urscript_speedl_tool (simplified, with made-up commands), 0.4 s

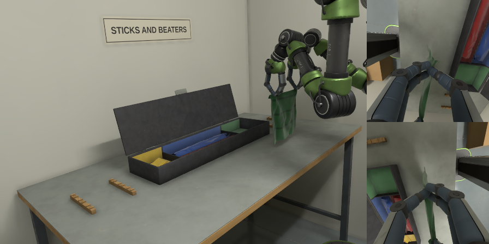R 536 211 1425, 0 100 0, 66 0 -75, 0, tips 0 -4 145, 12 4 146, -12 5 147. L 392 212 1289, 0 100 0, -71 0 70, 0, tips 0 8 145, 12 -2 145, -12 -4 147. Base. Camera 1295, -2 24 97, 100 8 0

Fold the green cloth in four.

right: speedl(in_tool([0.000, 0.020, 0.017, 0.00, 0.00, 0.00]), a=5)
right: rq_move(255)
right: set_thumb([0.000, 0.000, 0.000])
right: set_index([0.000, 0.000, 0.000])
right: set_middle([0.000, 0.000, 0.000])
left: speedl(in_tool([0.004, -0.020, 0.017, 0.00, 0.00, 0.00]), a=5)
left: rq_move(255)
left: set_thumb([0.000, 0.000, 0.000])
left: set_index([0.000, 0.000, 0.000])
left: set_middle([0.000, 0.000, 0.000])
set_base([0.000, 0.000, 0.000])
